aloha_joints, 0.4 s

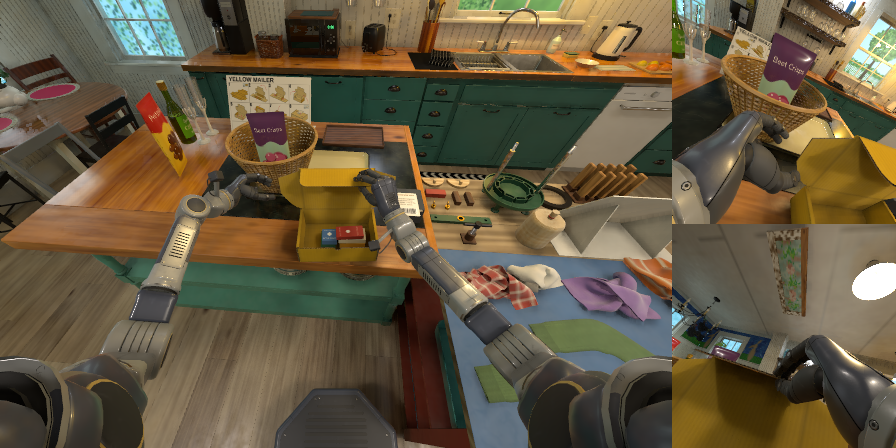R joints 39 36 -73 67 25 34 19, 654 -67 233, 80 57 -21, 24 2 97, 0, tips 14 39 124, 23 52 125, 6 56 127, -11 43 55, -22 42 51. L joints 42 43 -47 62 81 -39 14, 688 212 173, 31 -82 -47, -94 -33 -6, 52, tips 15 -14 124, 23 -81 125, 6 -80 125, -10 -40 66, -21 -39 60. Torso joints 680. Base. Head 0 49. Camera 109 0 678, 65 0 -76, 0 -100 0
[0.735, 0.753, -0.812, 1.083, 1.412, -0.687, 0.243, 0.54, 0.015, -0.014, 0.124, 0.023, -0.081, 0.125, 0.006, -0.080, 0.125, -0.010, -0.040, 0.066, -0.021, -0.039, 0.060, 0.680, 0.636, -1.283, 1.174, 0.434, 0.599, 0.324, 0.00, 0.014, 0.039, 0.124, 0.023, 0.052, 0.125, 0.006, 0.056, 0.127, -0.011, 0.043, 0.055, -0.022, 0.042, 0.051, 0.680, 0.000, 0.000, 0.000, 0.000, 0.861]

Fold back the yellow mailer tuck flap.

[0.732, 0.755, -0.811, 1.077, 1.415, -0.687, 0.240, 0.54, 0.015, -0.013, 0.124, 0.023, -0.080, 0.125, 0.006, -0.080, 0.125, -0.010, -0.040, 0.066, -0.021, -0.039, 0.060, 0.673, 0.638, -1.285, 1.161, 0.437, 0.587, 0.329, 0.00, 0.017, 0.047, 0.122, 0.023, 0.051, 0.124, 0.006, 0.049, 0.124, -0.010, 0.043, 0.056, -0.022, 0.042, 0.051, 0.680, 0.000, 0.000, 0.000, -0.001, 0.861]
